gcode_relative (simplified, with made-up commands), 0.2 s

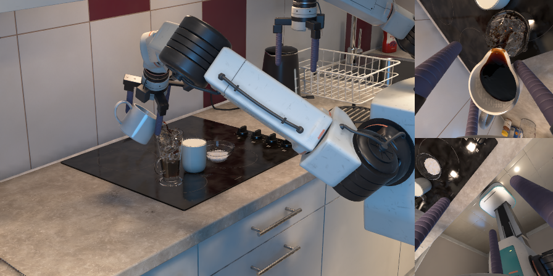R 535 -254 1206, 0 0 -100, 0 -100 0, 116. L 765 115 1098, 45 -28 -85, -78 35 -53, 101. Camera -484 1308 1655, 62 -71 -34, -75 -66 -1

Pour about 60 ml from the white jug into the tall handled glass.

T2 G91 G1 X-0.4 Y-0.7 Z0.7 A0.6 B-0.3 C0.5 S89.0
